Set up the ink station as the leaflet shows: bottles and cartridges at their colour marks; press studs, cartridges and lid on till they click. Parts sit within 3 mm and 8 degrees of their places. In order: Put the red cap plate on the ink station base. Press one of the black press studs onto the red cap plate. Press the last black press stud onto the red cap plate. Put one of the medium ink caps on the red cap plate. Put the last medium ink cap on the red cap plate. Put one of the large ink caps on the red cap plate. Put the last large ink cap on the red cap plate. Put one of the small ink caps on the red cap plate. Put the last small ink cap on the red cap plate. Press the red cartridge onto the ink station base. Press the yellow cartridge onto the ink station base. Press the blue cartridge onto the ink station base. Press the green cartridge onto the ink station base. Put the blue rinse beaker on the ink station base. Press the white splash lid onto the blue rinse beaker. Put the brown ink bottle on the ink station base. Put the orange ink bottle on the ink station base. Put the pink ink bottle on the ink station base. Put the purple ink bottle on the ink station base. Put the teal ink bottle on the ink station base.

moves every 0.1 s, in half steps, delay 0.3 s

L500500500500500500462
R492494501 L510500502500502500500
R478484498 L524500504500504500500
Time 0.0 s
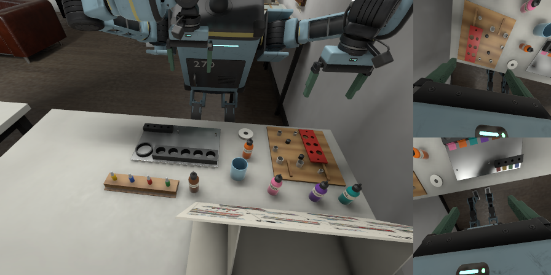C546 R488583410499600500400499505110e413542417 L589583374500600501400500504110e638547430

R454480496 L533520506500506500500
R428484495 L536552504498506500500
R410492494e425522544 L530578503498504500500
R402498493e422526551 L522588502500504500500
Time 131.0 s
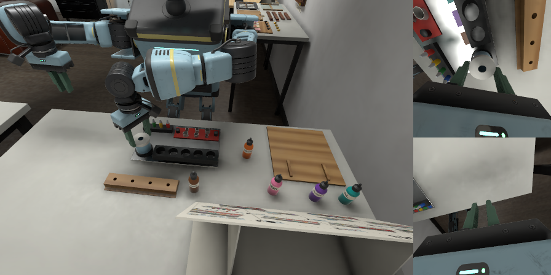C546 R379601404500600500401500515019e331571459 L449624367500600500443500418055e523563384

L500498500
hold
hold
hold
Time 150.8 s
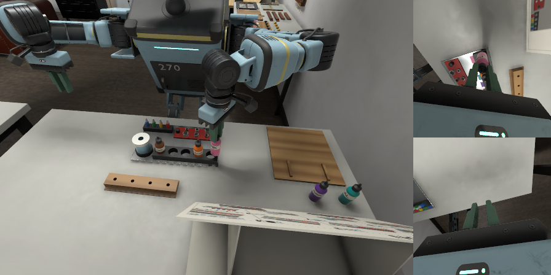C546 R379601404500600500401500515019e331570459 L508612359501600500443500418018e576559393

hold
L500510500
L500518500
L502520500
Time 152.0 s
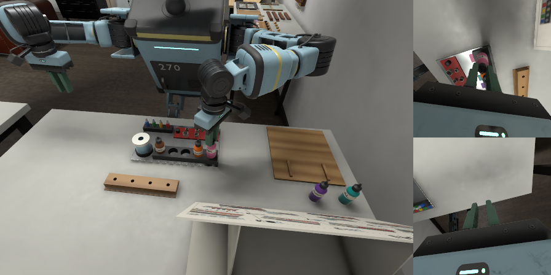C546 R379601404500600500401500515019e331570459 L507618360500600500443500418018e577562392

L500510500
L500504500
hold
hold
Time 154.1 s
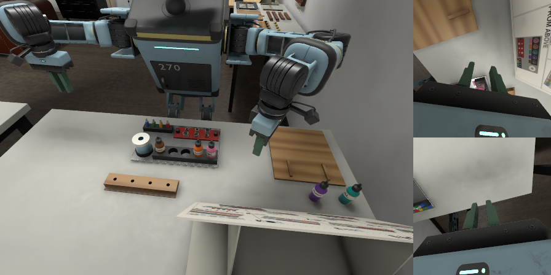C546 R379601404500600500401500515019e331570459 L546608343500600500443500418035e592562403

L592502457500502500500
L592506459
L588510461
L579514464
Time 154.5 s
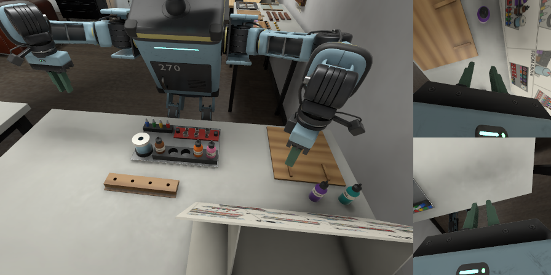C546 R379601404500600500401500515019e331571459 L566609335500600500442500418035e594563405

L560518472
L539520481
L517516490
L504506497
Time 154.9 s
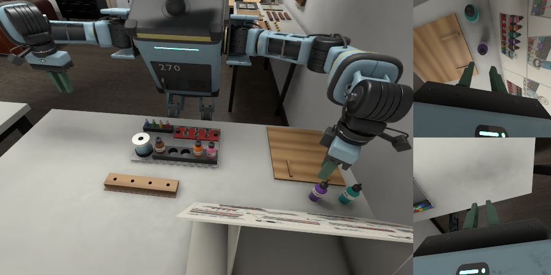C546 R379601404499600500401500515019e331571459 L582611327499600501442500419035e592565402

hold
hold
L498514502
L498528502
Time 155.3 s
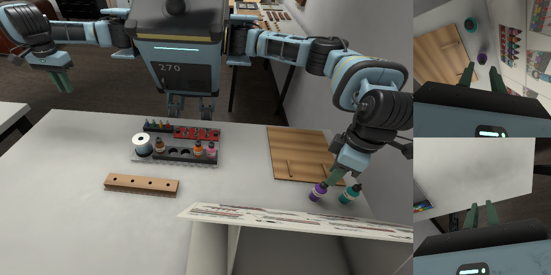C546 R379601404500600500401500515019e331571459 L585613326500600500442500419035e592566402

L500536500
L500536500
L500532500e503506504
L500528500
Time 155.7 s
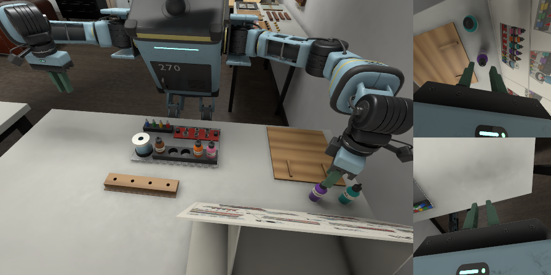C546 R379601404500600500401500515019e331571459 L585618326500600500442500419035e592568402

L500516500
hold
hold
L500498500500500500465
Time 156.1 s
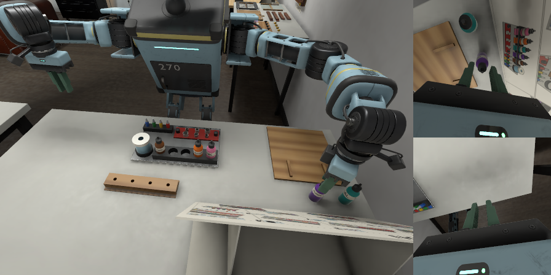C546 R379601404500600500401500515019e331570459 L585624326500600500442500419035e593569402

hold
hold
hold
hold
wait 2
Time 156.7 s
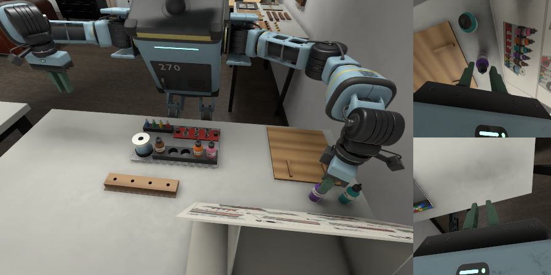C546 R379601404500600500401500515019e331570459 L585624326500600500442500419033e593569402

hold
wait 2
L494480501
L484462502
L455450504
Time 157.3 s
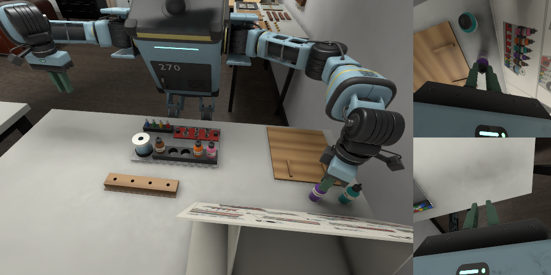C546 R379601404500600500401500515019e331570459 L585624326500600500442500419018e593569402

L426454509
L406460510
L399472513
L395480515
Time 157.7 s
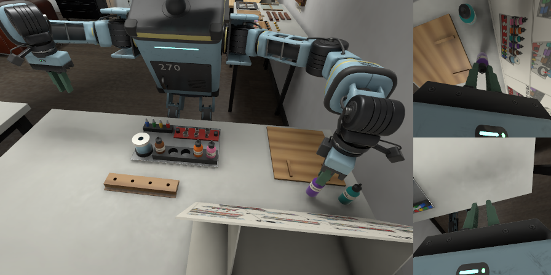C546 R379601404499600500401499515019e331570459 L576615327500600500442500419018e592565402

L395486517e472484482
L395490519e468484480
L394492521e466488480
L392494522e462488479
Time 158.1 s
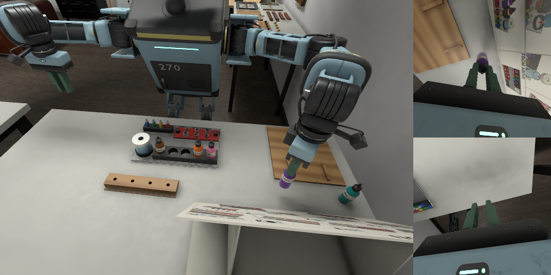C546 R379601404499600500401499515019e331570459 L551610331500600500442500419018e587562398

L394496523
L396496525
L395496529
L397500533
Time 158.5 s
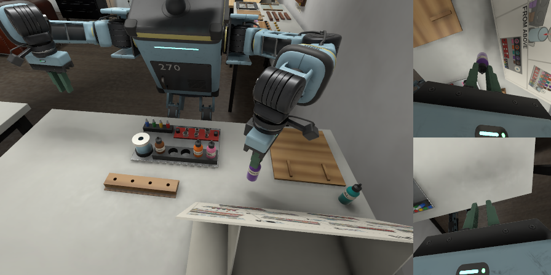C546 R379601404499600500401499515019e331571459 L531609335500600500442500419018e578560394

L399500535500498500500
L400500539
L402502544e447490485
L405504548e445486487
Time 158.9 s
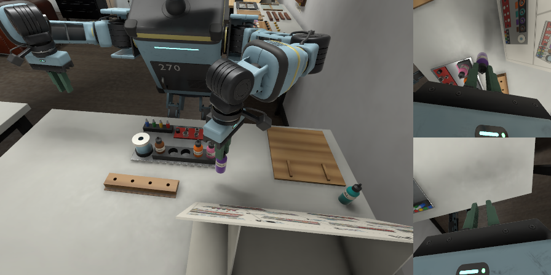C546 R379601404499600500401499515019e331571459 L509608341501600500443500418018e568559389

L408506555
L414510559
L424514561
L445518549
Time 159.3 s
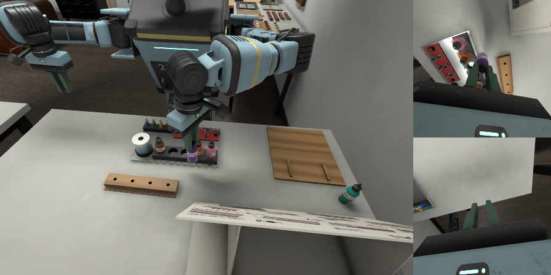C546 R379601404499600500401499515019e331570459 L488609351501600500443500418018e556556386

L469520536
L488514519
hold
L500500500
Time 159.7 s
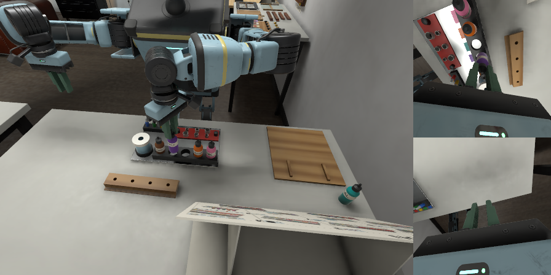C546 R379601404500600500401500515019e331571459 L476613362501600500443500418018e548557384

hold
L500500500
L500508500
L500518500
L500520500
L502516498
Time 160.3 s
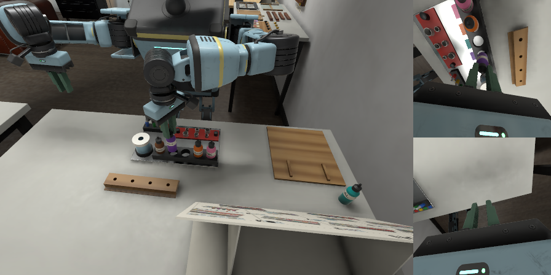C546 R379601404500600500401500515019e331571459 L475613363500600500443500418018e548558384

L502510498
hold
hold
hold
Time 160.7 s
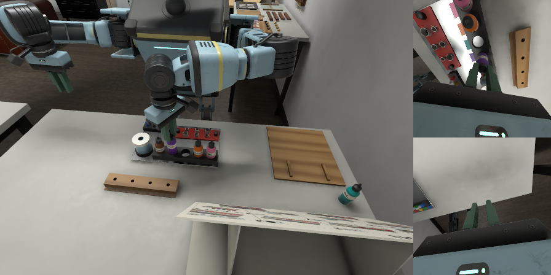C546 R379601404500600500401500515019e331571459 L475617363501600500443500418018e548560384

L500508500
L498518500
L498522500
L498518502500500500511
L500512502
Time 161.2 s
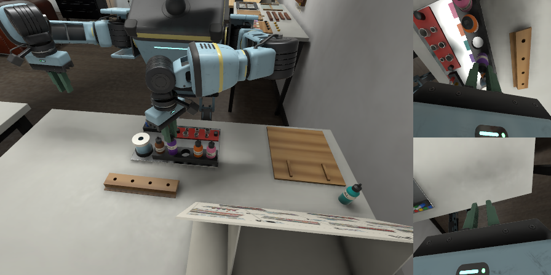C546 R379601404500600500401500515019e331571459 L475619363501600500443500418018e548561384

hold
hold
hold
hold
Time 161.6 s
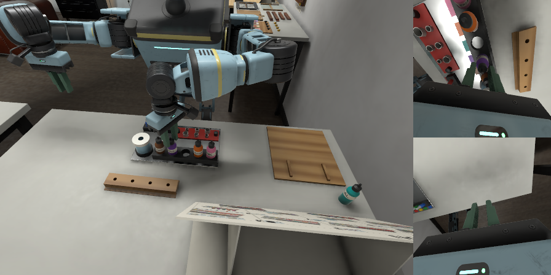C546 R379601404500600500401500515019e331571459 L475622363501600500443500418029e548562383

L500488500
L500476500
L500466500
L504462499
L527464491
